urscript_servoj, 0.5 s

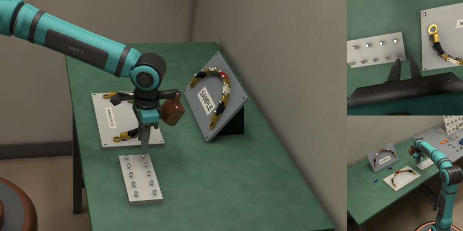R joints 8 1 103 1 76 -28, 654 -77 70, -1 1 -100, -35 94 1, 23. Camera 738 -1436 1027, 0 84 -54, 99 6 9
servoj([0.1330, 0.0137, 1.8000, 0.0115, 1.3312, -0.4948])
rq_move(202)

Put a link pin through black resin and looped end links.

servoj([0.1545, 0.0320, 1.8168, 0.0008, 1.2905, -0.4416])
